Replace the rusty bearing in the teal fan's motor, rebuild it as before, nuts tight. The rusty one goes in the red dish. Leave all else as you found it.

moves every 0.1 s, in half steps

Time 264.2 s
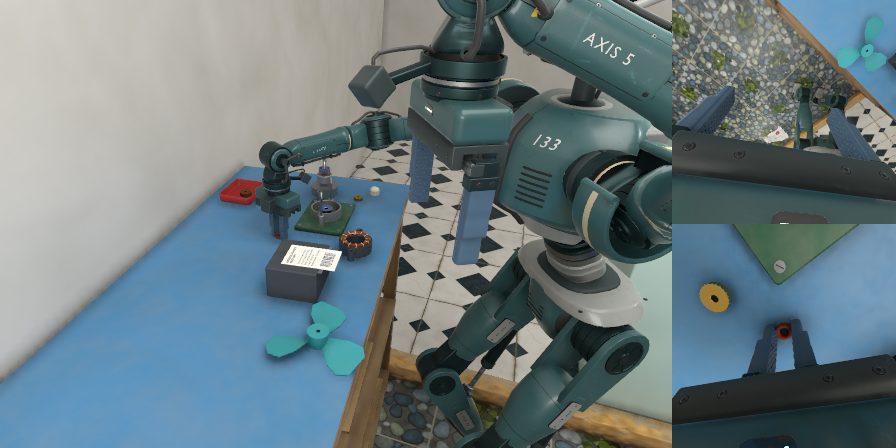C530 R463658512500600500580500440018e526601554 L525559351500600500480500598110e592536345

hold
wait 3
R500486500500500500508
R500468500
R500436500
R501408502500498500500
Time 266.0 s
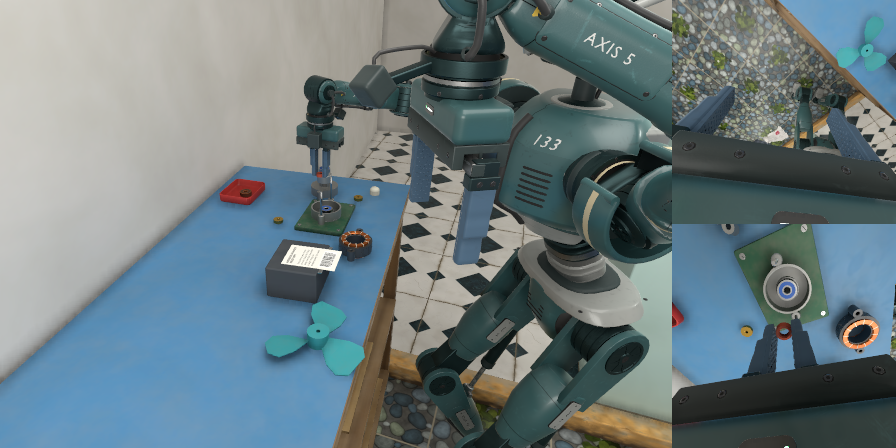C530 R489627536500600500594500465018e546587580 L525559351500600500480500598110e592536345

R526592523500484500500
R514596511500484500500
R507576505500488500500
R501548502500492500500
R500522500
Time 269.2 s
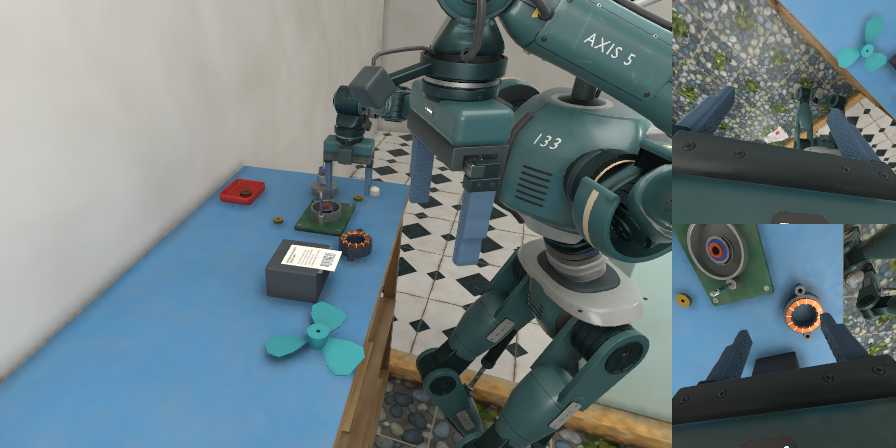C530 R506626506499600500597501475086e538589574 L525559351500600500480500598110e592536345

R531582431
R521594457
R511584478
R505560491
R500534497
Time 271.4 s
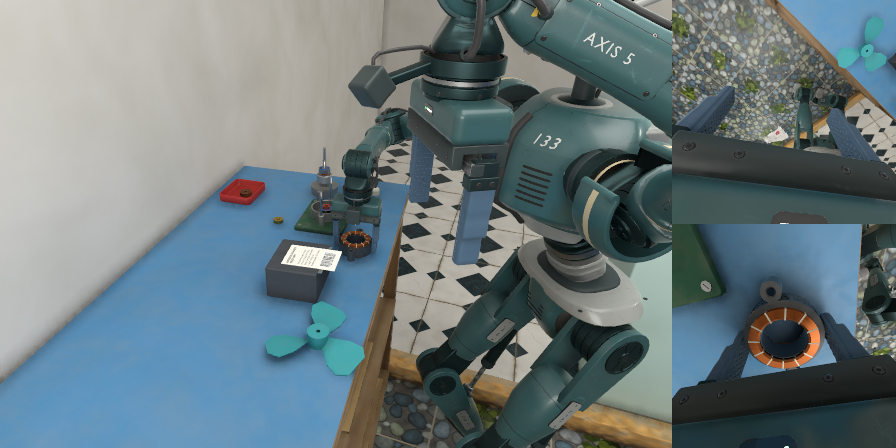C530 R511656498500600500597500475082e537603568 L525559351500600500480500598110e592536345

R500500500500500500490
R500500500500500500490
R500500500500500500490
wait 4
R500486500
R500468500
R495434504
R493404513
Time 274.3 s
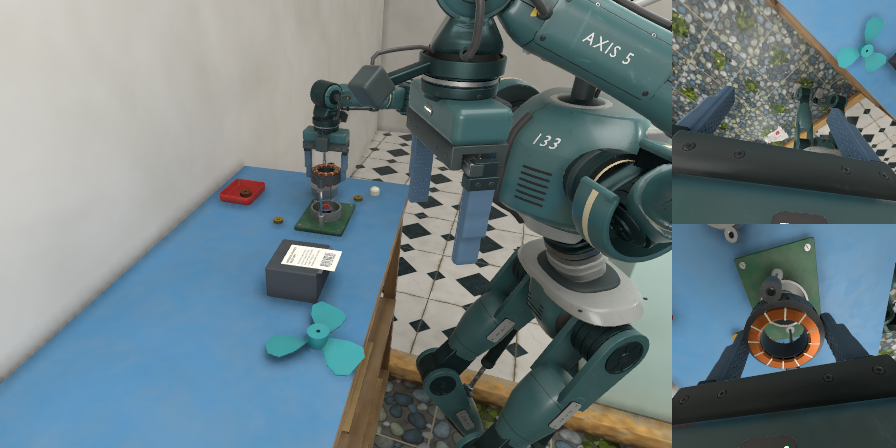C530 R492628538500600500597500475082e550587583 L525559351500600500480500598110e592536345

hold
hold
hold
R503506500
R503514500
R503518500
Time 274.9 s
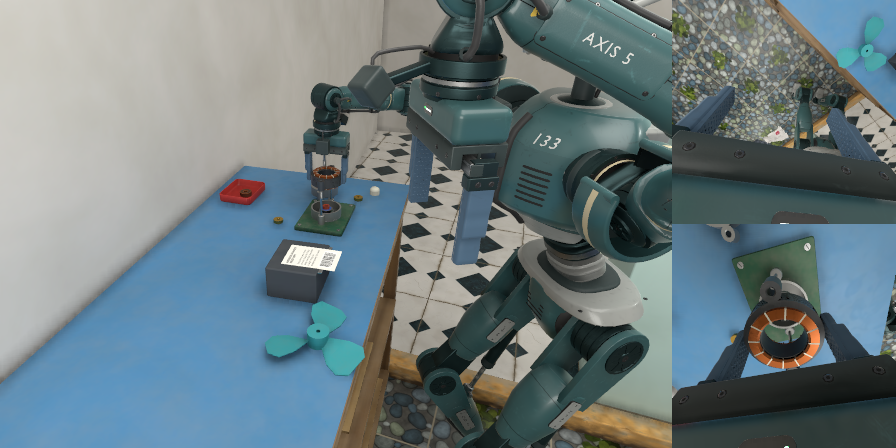C530 R492630538500600500597500475082e551588584 L525559351500600500480500598110e592536345

R500516500
R500522500
R502532499
R502542499
R502548499
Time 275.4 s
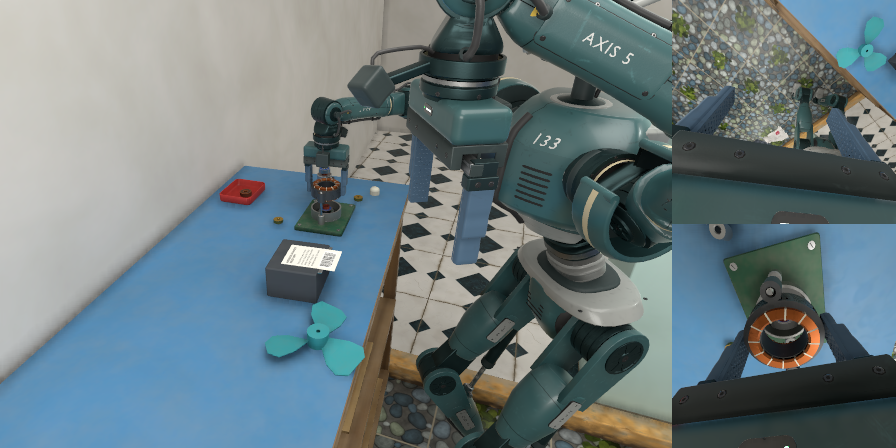C530 R492640538500600500597500475082e552590584 L525559351500600500480500598110e592536345

R500544500
R500534500
R502522499
R502514499
R500504500
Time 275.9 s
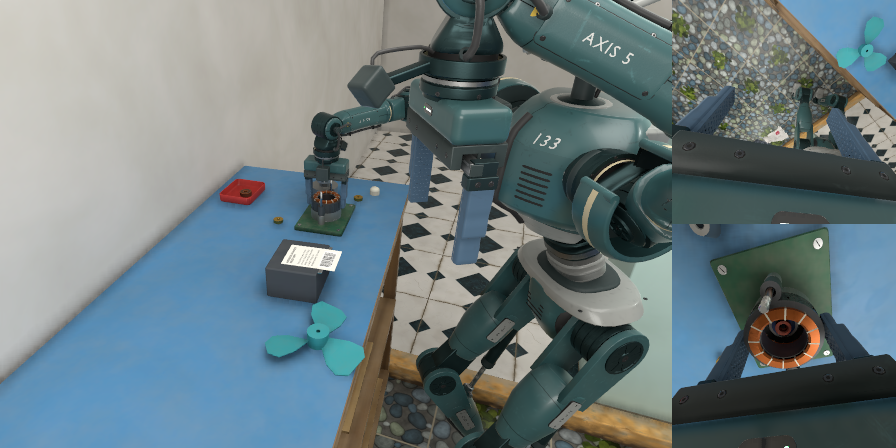C530 R492648538500600500597500475082e552592584 L525559351500600500480500598110e592536345

hold
hold
R502502499500500500515
Re498492501
hold
hold
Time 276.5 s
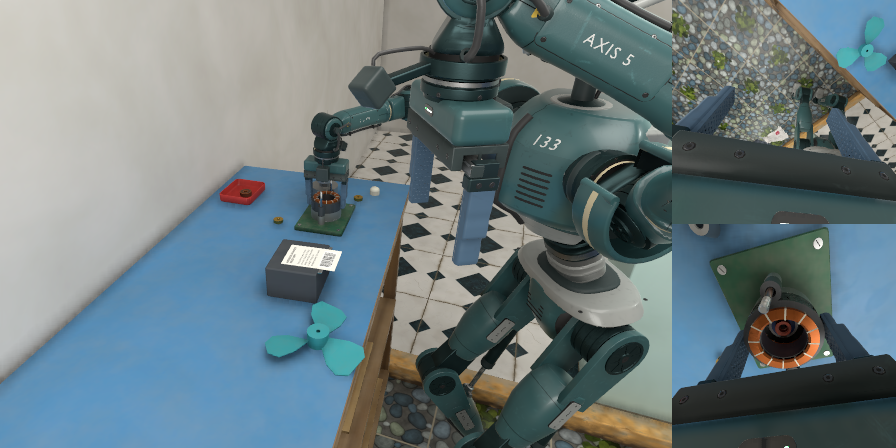C530 R492648538500600500597500475082e552591584 L525559351500600500480500598110e592536345

hold
hold
hold
hold
R500492503
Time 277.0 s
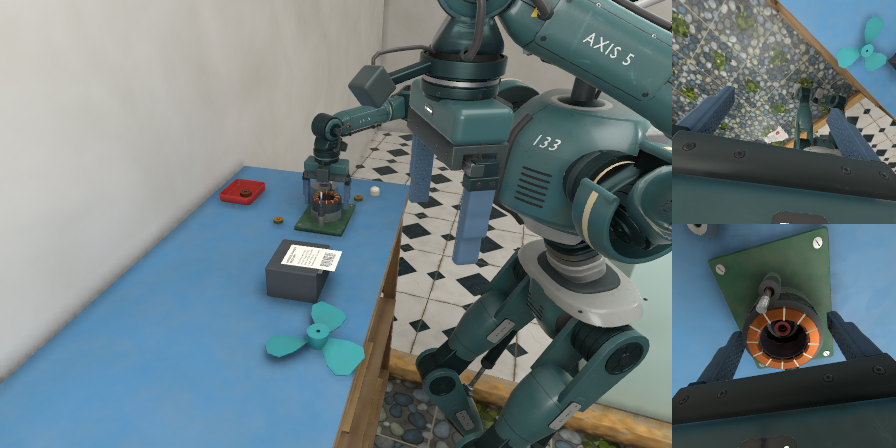C530 R492648538500600500597500475097e552591584 L525559351500600500480500598110e592536345

R500476503
R498450501500500500493
R500420503
R500396510500500500460
R499382521500500500466
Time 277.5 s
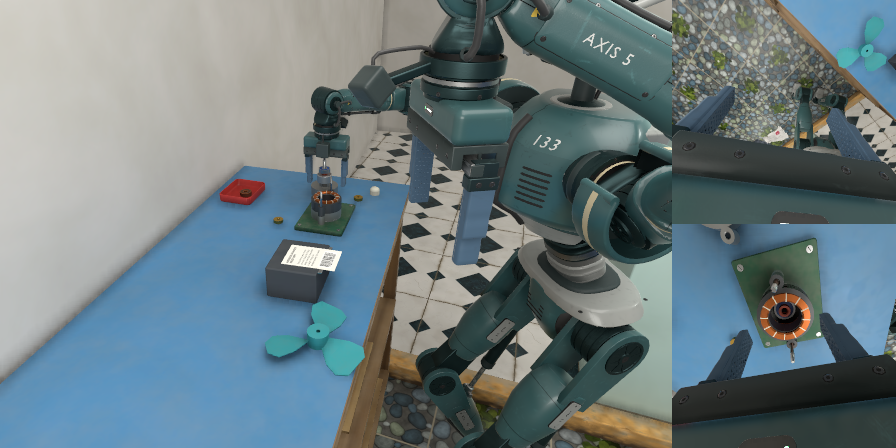C530 R492632539499600500597501475081e552587584 L525559351500600500480500598110e592536345

R498392538500500500460
R497414557500500500460
R496440581502500499465
R495462602
R495474615500500500500
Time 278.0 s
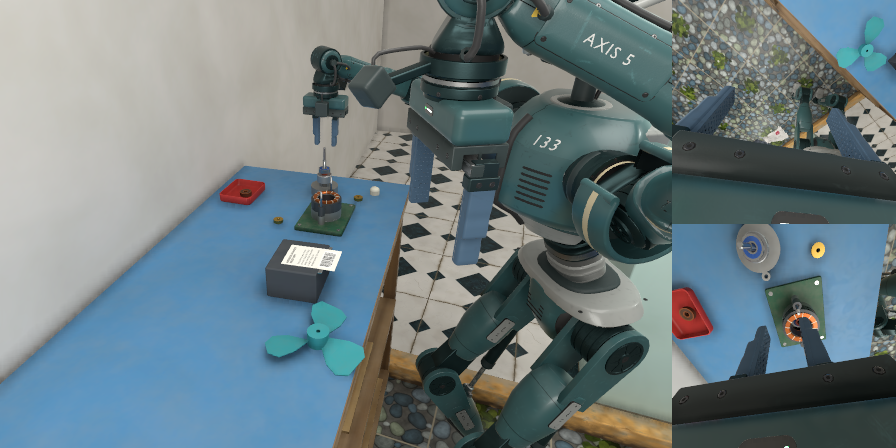C530 R491611559500600500597500476031e555582586 L525559351500600500480500598110e592536345

R495480617
R495500602
R497532575
R498550545
R498548520
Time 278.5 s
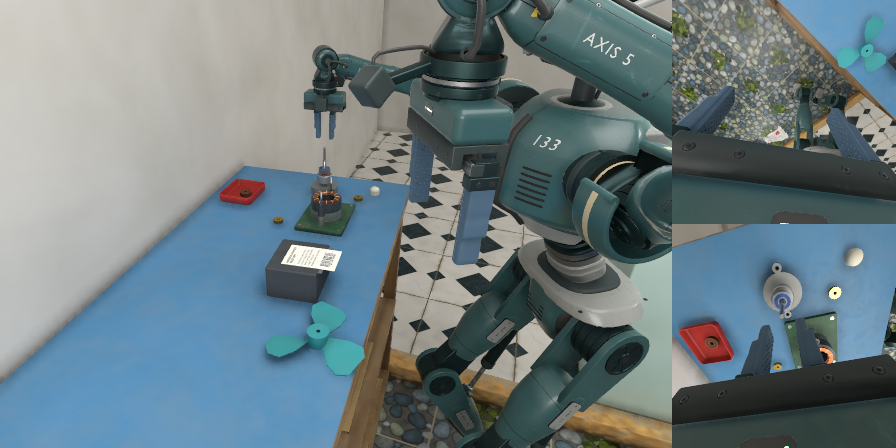C530 R490615579500600500597500476028e561582589 L525559351500600500480500598110e592536345

R499532506
R500514500
hold
hold
R500510500
R500524500
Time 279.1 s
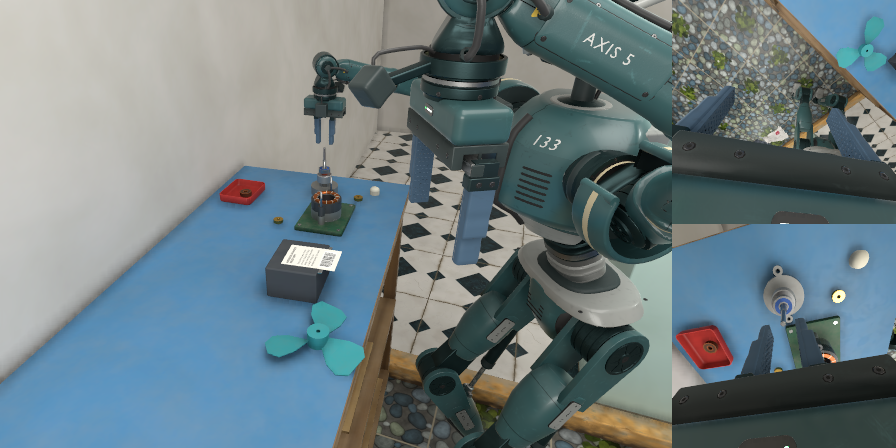C530 R490619580499600500597501476028e563582590 L525559351500600500480500598110e592536345

R499544498
R499554498
R500548500
R500532500
R502516499
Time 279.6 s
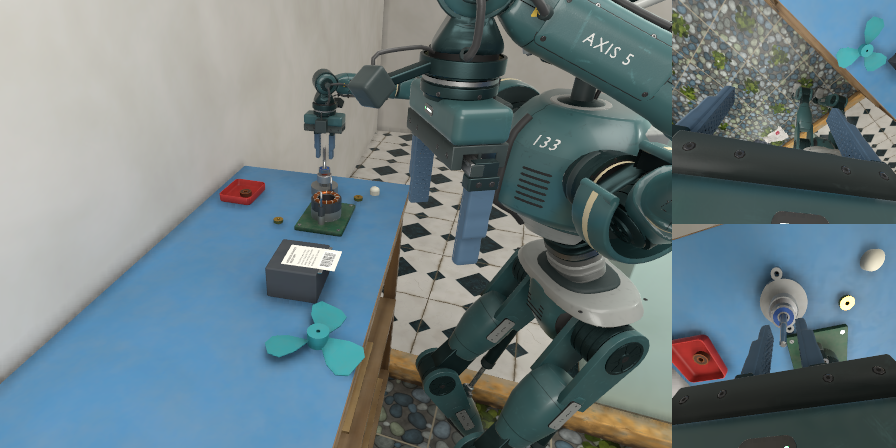C530 R490630580500600500597500476028e564583590 L525559351500600500480500598110e592536345

hold
R501500502
R498500501500500500472
hold
hold
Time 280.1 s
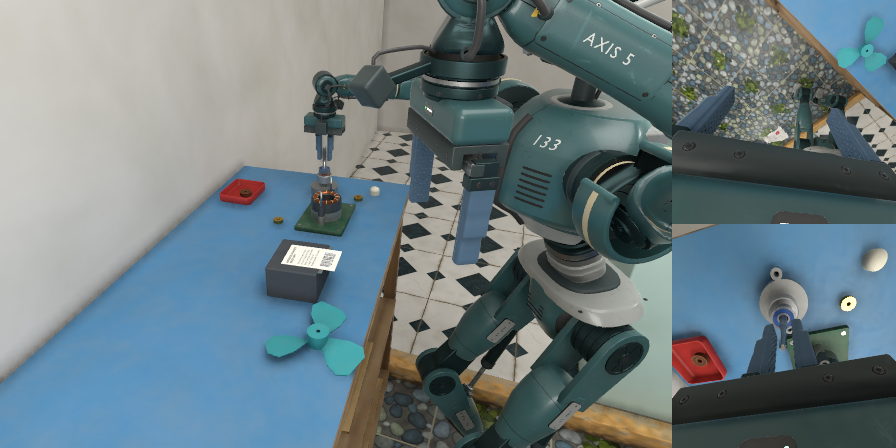C530 R490632580499600500597501476019e564583590 L525559351500600500480500598110e592536345

R500500500
hold
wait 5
R501502502
hold
hold
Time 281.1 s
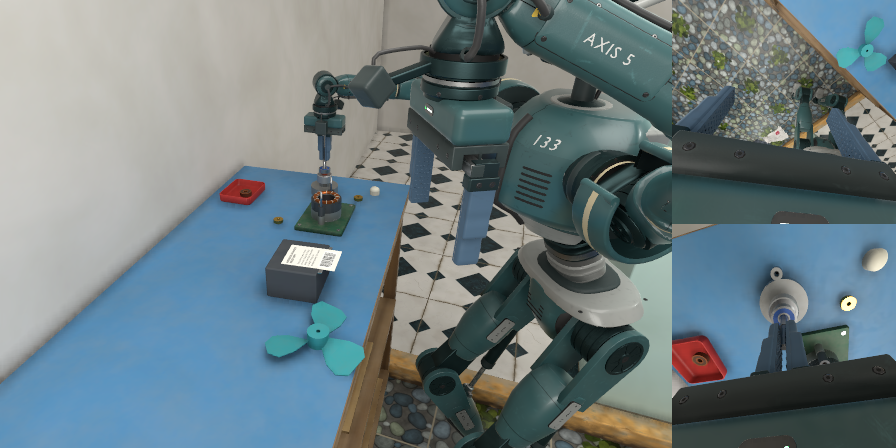C530 R489632580499600500597501476007e564583590 L525559351500600500480500598110e592536345

R500488500
R500472500
R497444500
R500420497
R500398484
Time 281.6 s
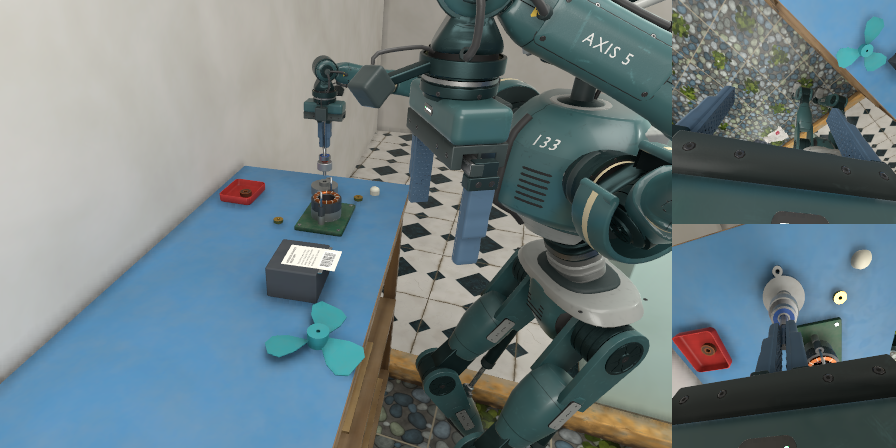C530 R490619580500600500597500475007e563582590 L525559351500600500480500598110e592536345

R500392472
R500410456e467488488
R503434443e476480489 Le503498500
R503450433e481470490 Le501500502
R503464412e480474488
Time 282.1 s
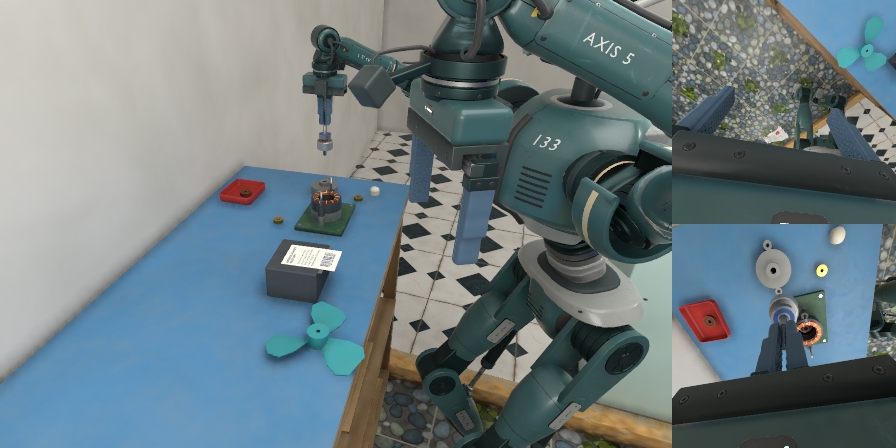C530 R490600566500600500597500475007e556578587 L525559351500600500480500598110e592536345

R504482391
R505510383
R504534391
R504560419
R504574448
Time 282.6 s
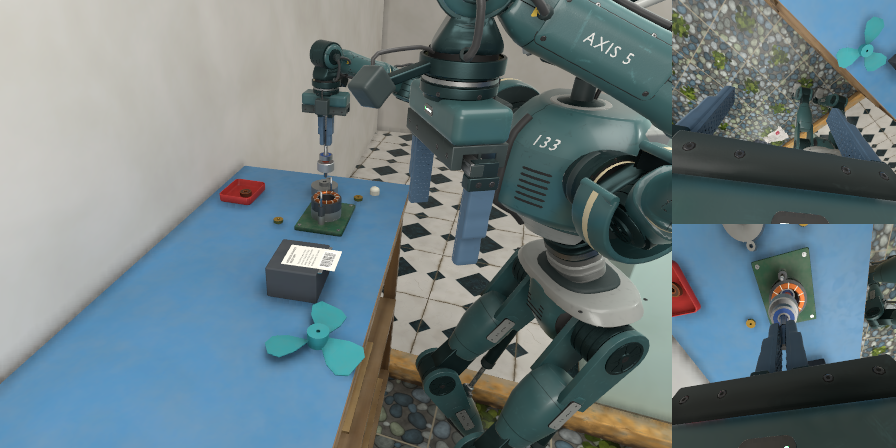C530 R492608540499600500597501476007e548578583 L525559351500600500480500598110e592536345

R501564476
R501540492
R500518500
R500506500
hold
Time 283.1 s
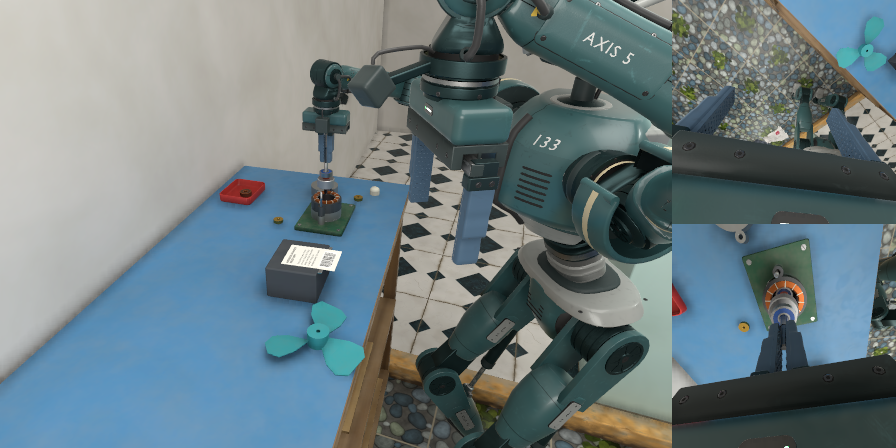C530 R492616538499600500597500476007e549580583 L525559351500600500480500598110e592536345

hold
hold
R500512500
R500528500
R503538500
R500538500
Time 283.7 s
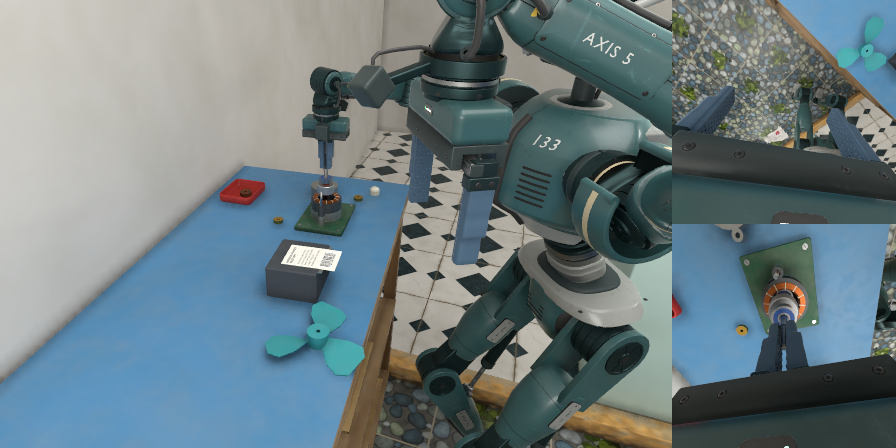C530 R492622538500600500597500476007e550582583 L525559351500600500480500598110e592536345

R500532500
R500524500
R501518502
R501516502
R500516500
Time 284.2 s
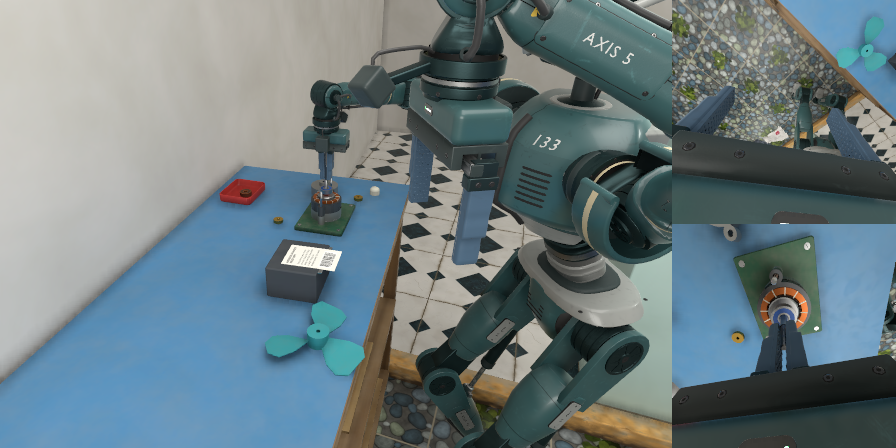C530 R492629538500600500597500476007e551583584 L525559351500600500480500598110e592536345

R500514500
R500508500
hold
hold
hold
R500502500500500500521
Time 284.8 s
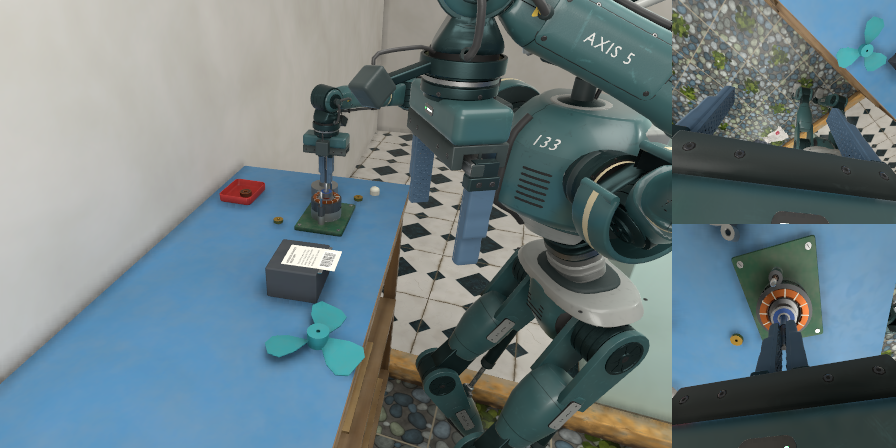C530 R492631538500600500597500476007e551584584 L525559351500600500480500598110e592536345

hold
hold
hold
hold
hold
R500494503
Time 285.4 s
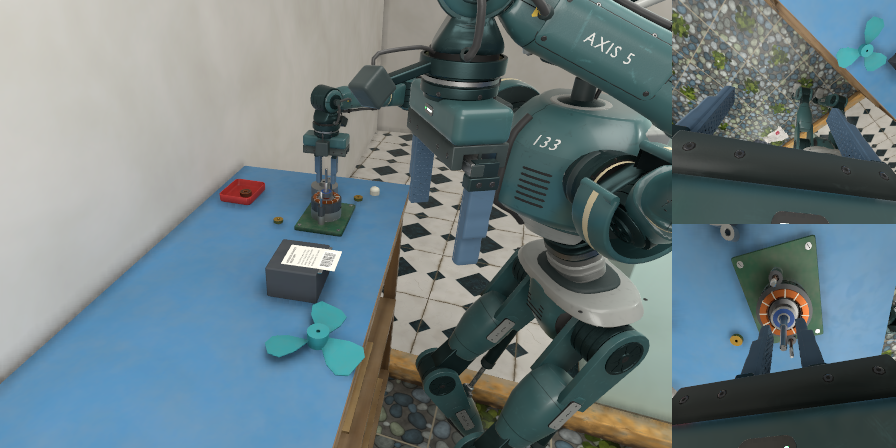C530 R492631538499600500597500476028e551584584 L525559351500600500480500598110e592536345

R501482507
R498476530500500500506
R497478562
R495490592500500500516
R496506609
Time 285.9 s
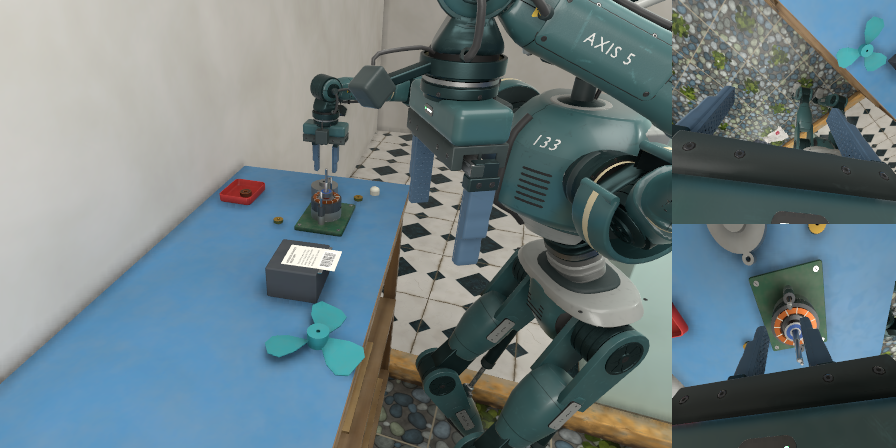C530 R491627547500600500597500476038e556582587 L525559351500600500480500598110e592536345

R495522615
R495534615
R497548601
R498564579
R498562551
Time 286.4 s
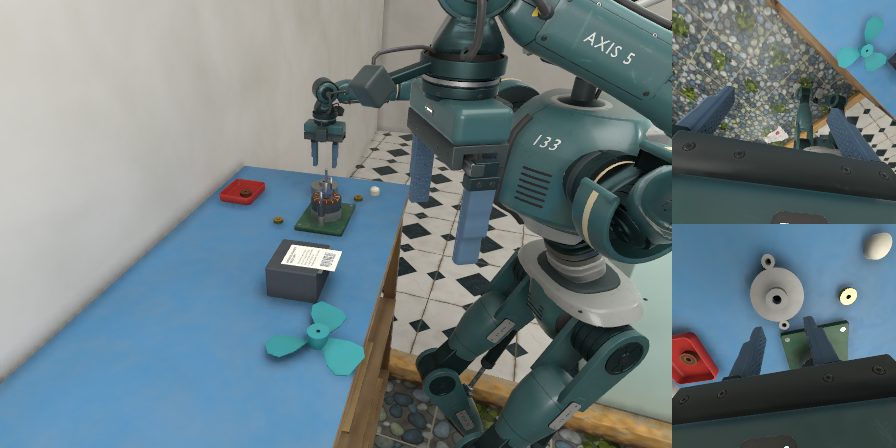C530 R490637577500600500597500476046e564582590 L525559351500600500480500598110e592536345

R499548524500502500500
R498528507
R500514500
hold
hold
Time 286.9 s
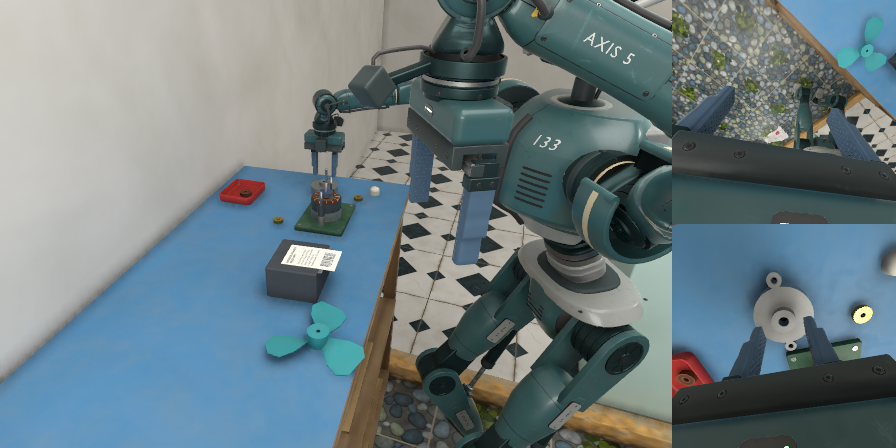C530 R490644580500600500597500475046e564583590 L525559351500600500480500598110e592536345

hold
R500512500
R500526500
R500534500
R498532501
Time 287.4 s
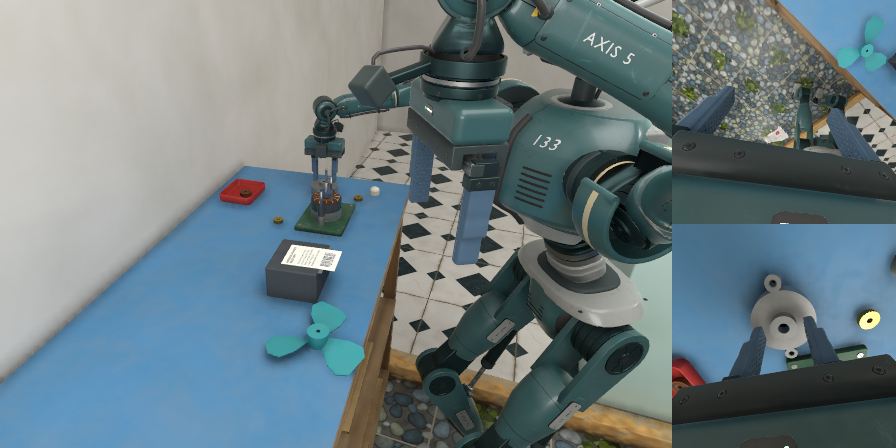C530 R489650580500600500597500475046e564584590 L525559351500600500480500598110e592536345

R500520500
R500508500
hold
R500500500500500500460
R500500500500500500460
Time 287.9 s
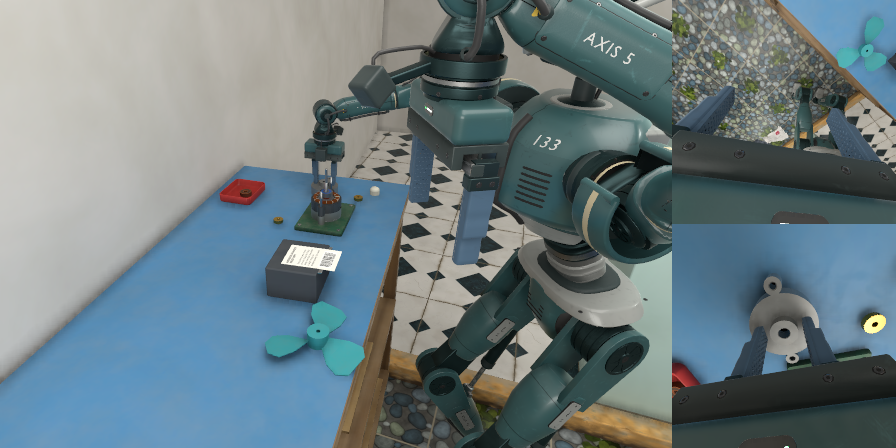C530 R489651580500600500597500475038e563584590 L525559351500600500480500598110e592536345

R500500500500500500460
R500500500500500500466
hold
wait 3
R500484500500500500506
R499462498
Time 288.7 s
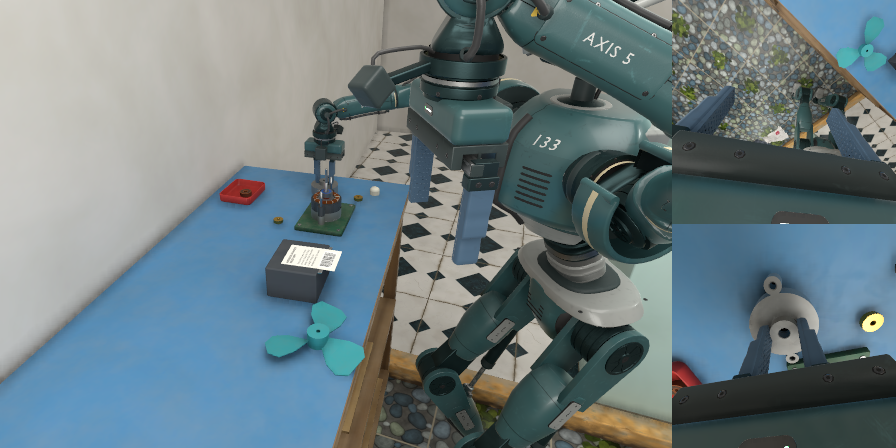C530 R489649580500600500597500475031e563584590 L525559351500600500480500598110e592536345

R499426496
R500396490
R501376479
R502374465e486480496 Le500500500
R503384443
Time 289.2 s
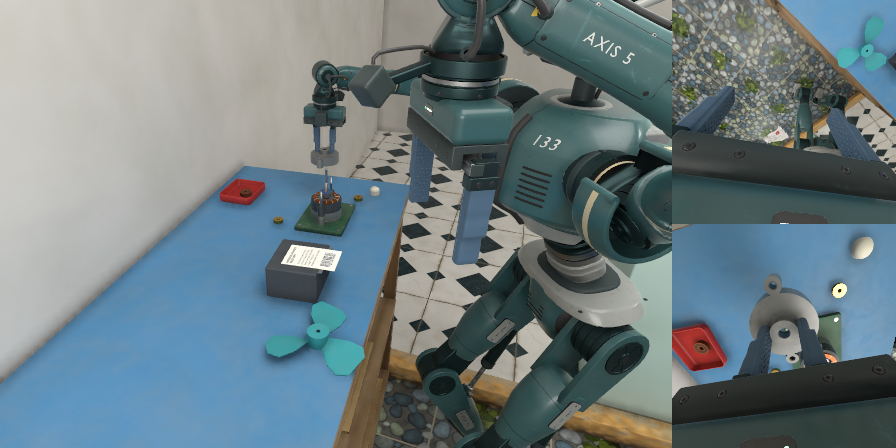C530 R490621575499600499597500475031e563581590 L525559351500600500480500598110e592536345

R502398421
R505428395
R505456380
R505486377
R504506388
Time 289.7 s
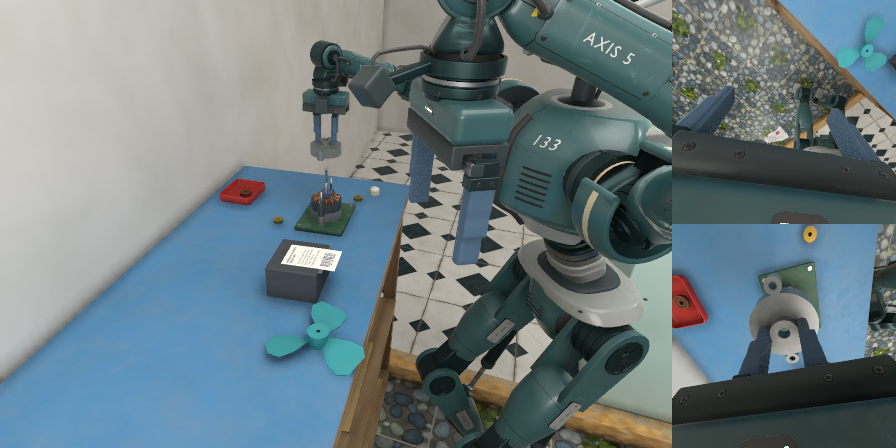C530 R491608546500600500597500475031e552578585 L525559351500600500480500598110e592536345

R503522425500500500500
R502528462
R501520489
R500508497
hold
hold
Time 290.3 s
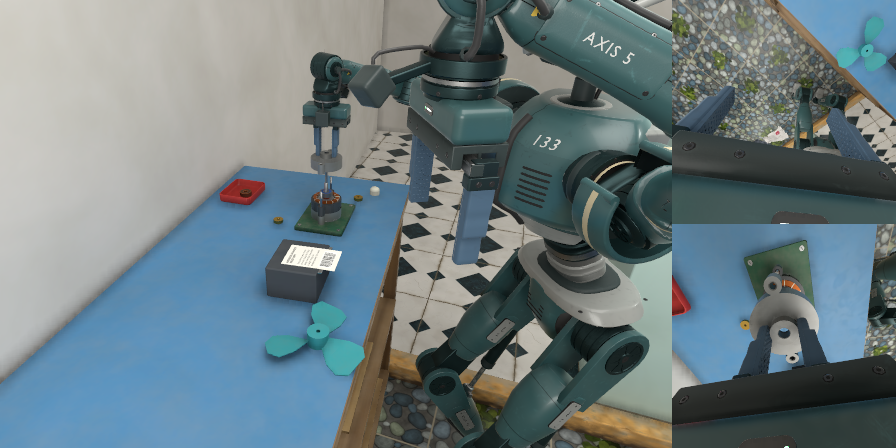C530 R492612538500600500597500475031e548580583 L525559351500600500480500598110e592536345

R498514501
R500532503
R501548502
R500554500
R500546500
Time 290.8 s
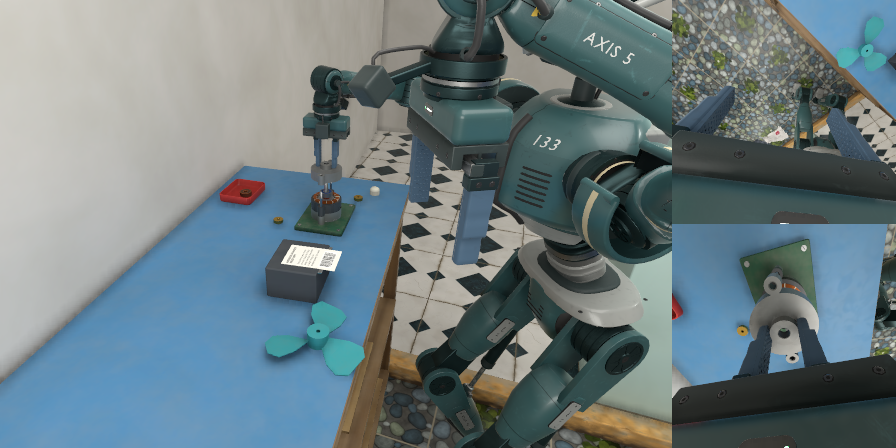C530 R492620538500600500597500475031e550582584 L525559351500600500480500598110e592536345

R500534500
R500530500
R500530500
R501528502
R500522500
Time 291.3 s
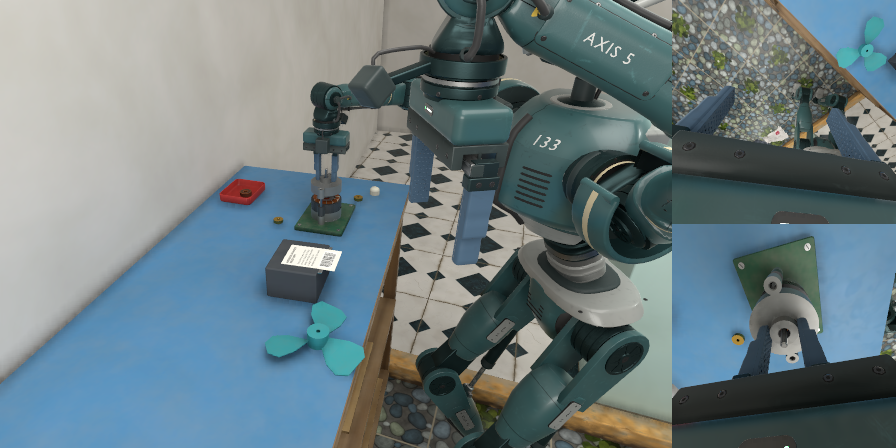C530 R492630538499600500597500475032e551584584 L525559351500600500480500598110e592536345

R502520499
R502520499
R500520500
R500516500
R500510500
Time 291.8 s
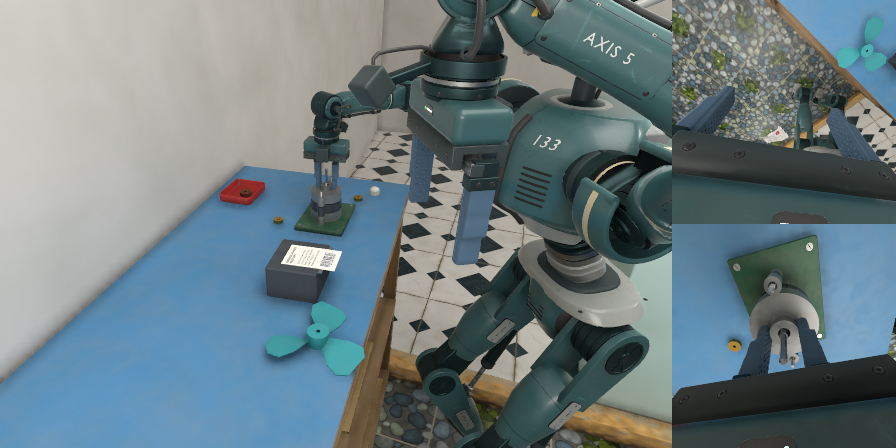C530 R492635538500600500597500475031e551585584 L525559351500600500480500598110e592536345

hold
hold
R500502500500500500515
hold
hold
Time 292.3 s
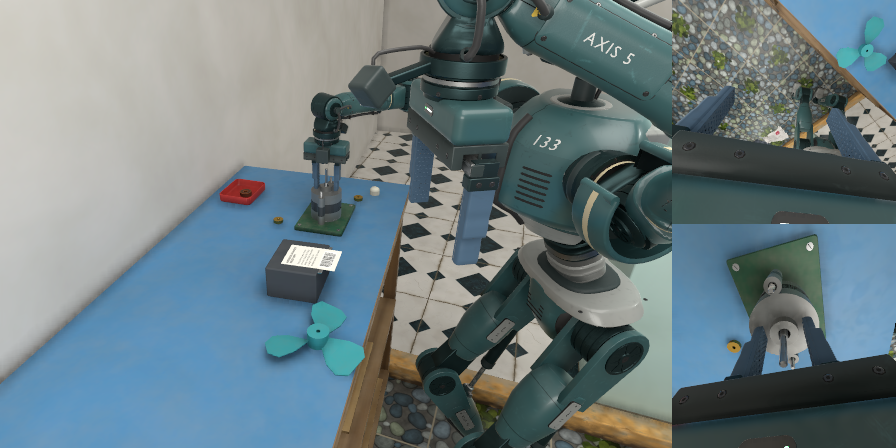C530 R492636538500600500597500475046e551585584 L525559351500600500480500598110e592536345

hold
R500490500500498500500
R500476500500494500500
R496450498500484500500
R493420498500472500500e488478494
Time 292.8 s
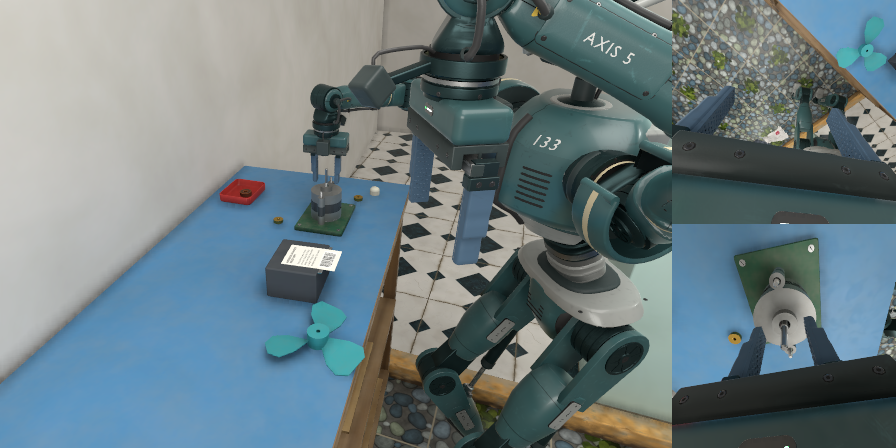C530 R491628538500600500599500483047e551584584 L525559351500600500480500598110e592536345

R482396497500462500495e473472486
R467384494500458500500e459472472
R443396487500456500494e441470456
R418422482500454500500e428458440
R405468479500456500500e433460436
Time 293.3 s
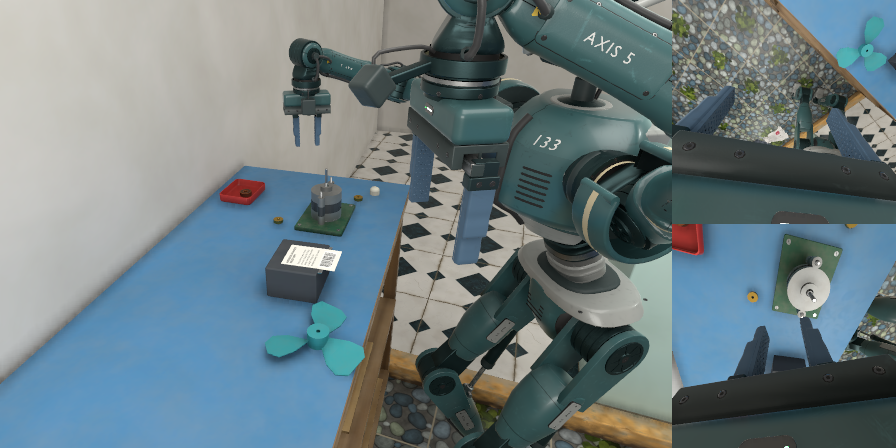C530 R477603535500600499597500522038e539576575 L525559351500600500480500598110e592536345

R407518481500460500500
R421566485501460502500
R441602488501456502500
R461624493501454502497
R476632496501454502500
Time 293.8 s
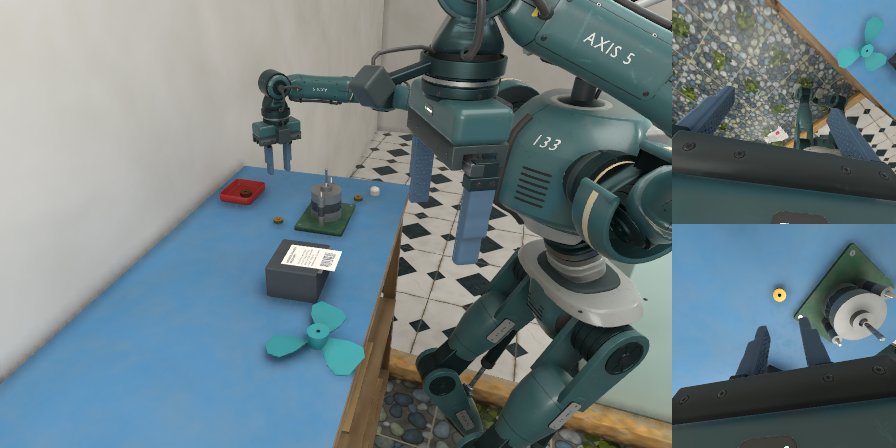C530 R462621531500600500584500555036e529578564 L525559351500600500480500598110e592536345

R486630499500456500500
R492620499498458501500
R496598498498466501500
R500566500501476502500
R500536500501486502500
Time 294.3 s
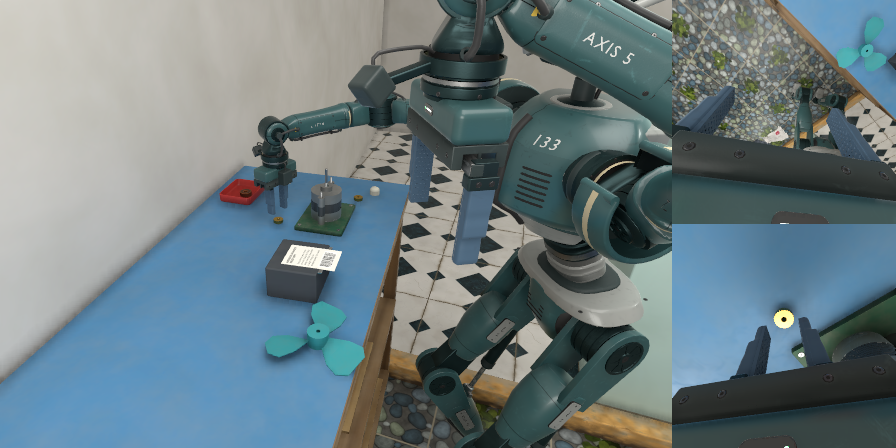C530 R460650531500600500560500580035e528589562 L525559351500600500480500598110e592536345

hold
hold
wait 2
R500514500
R500528500
R502536499
